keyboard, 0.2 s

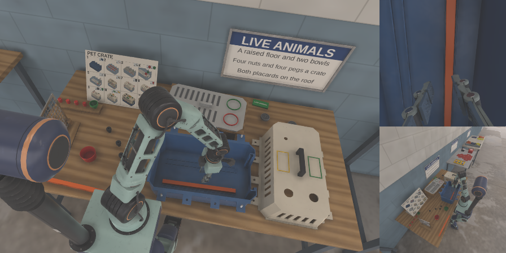R 122 1071 498, -11 99 2, 15 4 -99, 36. Base. Camera 1192, 4 81 58, 100 -5 0

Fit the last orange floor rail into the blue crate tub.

> a30 r20 w16 i1 q8 l1
